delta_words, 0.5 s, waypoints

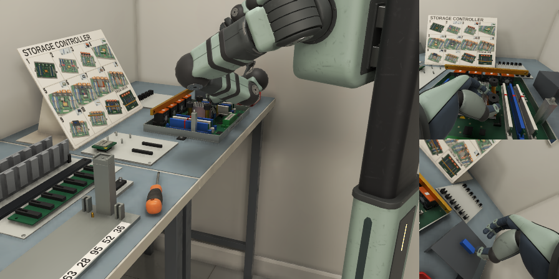R 17 344 1708, 0 100 1, -94 -1 35, 28, tips 13 19 104, 20 60 106, 5 59 105, -8 34 55. L 34 421 1463, -7 64 77, 100 -1 9, 9, tips 13 -27 103, 13 -58 105, 6 -38 53, -9 -37 47. Base. Camera 481, 1 36 93, 100 -2 0

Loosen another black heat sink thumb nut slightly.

R right 0 tipaway 0 open 1t500500500i500500500m500500500r500500500 L up 1 near 1 open 16t500511501i500493501m500501507r500503508 B500500500
